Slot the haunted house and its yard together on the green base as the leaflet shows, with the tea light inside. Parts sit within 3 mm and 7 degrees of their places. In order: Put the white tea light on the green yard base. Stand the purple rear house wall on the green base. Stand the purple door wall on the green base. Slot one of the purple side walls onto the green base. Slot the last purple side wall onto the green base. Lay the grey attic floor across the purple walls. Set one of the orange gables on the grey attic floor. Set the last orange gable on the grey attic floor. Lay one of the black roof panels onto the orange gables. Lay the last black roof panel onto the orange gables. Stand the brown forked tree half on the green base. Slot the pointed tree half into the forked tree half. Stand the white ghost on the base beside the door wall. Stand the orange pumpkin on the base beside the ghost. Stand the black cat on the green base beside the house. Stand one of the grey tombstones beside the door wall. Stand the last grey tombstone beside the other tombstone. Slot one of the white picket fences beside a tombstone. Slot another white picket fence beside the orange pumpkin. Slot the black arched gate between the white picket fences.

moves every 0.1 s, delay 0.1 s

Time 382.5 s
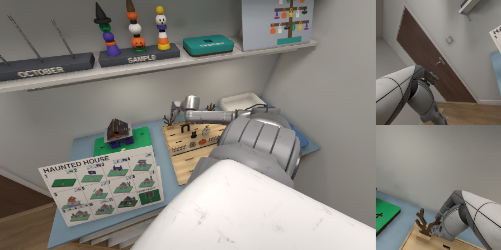C547 R474661418465593497470492595007t516534635i517567636m507547581r489543571e575600350 L352632217461589525575546453104t509510633i525388635m506387635r489387631e431614115 E442547

Rt501506500i501493500
Rt501505500i501493500
Rt500501499i501496499
Rt501513495i502486494m500500498r500500498
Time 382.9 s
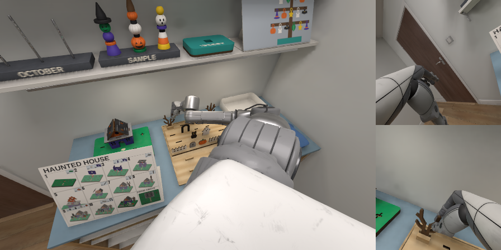C547 R474661419465593497470492595000t517541635i517560637m507547581r489543571e575601350 L352632217461589525575546453104t509510633i525388635m506387635r489387631e431614115 E442547

Rt503525489i505476488m500500496r500500497
Rt504534484i506470483r500500497
Rt504533485m500500497r500500497
R501497498t504532485m500500497r500500497
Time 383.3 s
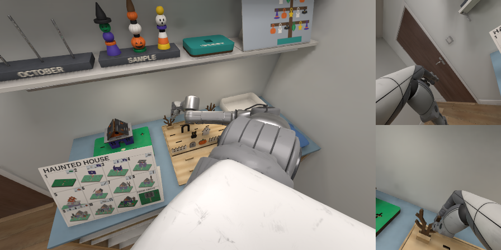C547 R474661419465593497470492595000t517542634i518557635m507547577r489543569e575601350 L352632217461589525575546453104t509510633i525388635m506387635r489387631e431614115 E442547

R501488498t504531485m500500497r500500497
R500478499t504531485m500500497r500500497
R499469499t504531485m500500497r500501497e505476512
R495465497500500499500t504531485i506469483m500500497r500501497e503473514
